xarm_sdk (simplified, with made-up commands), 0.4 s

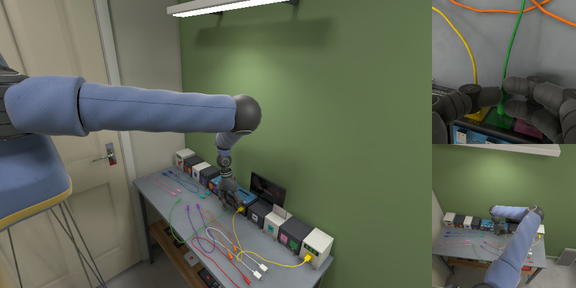R 771 -365 44, -3 -27 -96, 12 96 -27, 0, tips 0 -13 159, 15 8 161, -15 10 161. Base. Camera 37 -882 814, 69 60 -41, 66 -75 1
arm.set_servo_cartesian([771.4, -365.0, 44.4, -164.2, 0.1, 173.1])
arm.set_gripper_position(0)
arm.move_thumb(0.0, -13.3, 159.3)
arm.move_index(15.2, 7.8, 160.9)
arm.move_middle(-15.2, 10.5, 161.4)
base.move(0.0, 0.0, 0.0)

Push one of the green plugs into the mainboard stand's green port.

arm.set_servo_cartesian([780.4, -366.4, 45.6, -164.2, -0.6, 173.1])
arm.move_thumb(0.0, 8.7, 143.3)
arm.move_index(15.2, -10.2, 149.0)
arm.move_middle(-15.2, -9.5, 148.3)
